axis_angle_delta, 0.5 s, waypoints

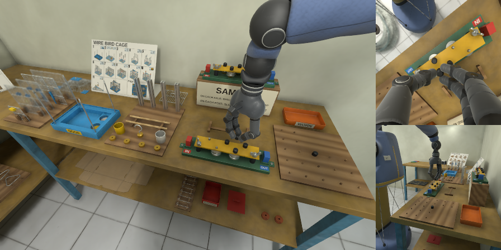R 600 9 113, 0 0 -100, 56 83 0, 5, tips 0 -15 176, 15 13 178, -15 13 178. Camera 134 26 545, 69 27 -67, 36 -93 0

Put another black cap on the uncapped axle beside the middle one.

position: -2.9 6.4 -3.0; rotation: 0.42 0.24 -0.88 1.1; gripper: 0.0; thumb: 0.0 0.5 -0.2; index: 0.0 -0.5 -0.2; middle: 0.0 -0.4 -0.2
